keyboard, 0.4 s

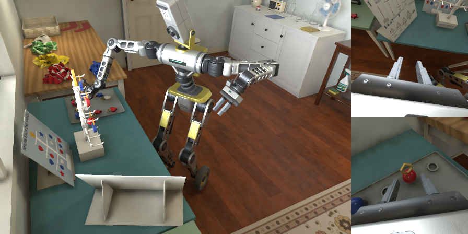R -667 979 1558, -81 57 -9, -11 -1 99, 56. L 225 709 1058, -63 72 -30, -39 5 92, 36. Base. Camera 1026, 1 58 82, 100 -2 0

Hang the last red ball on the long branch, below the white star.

R> a20 f15 s3 e1
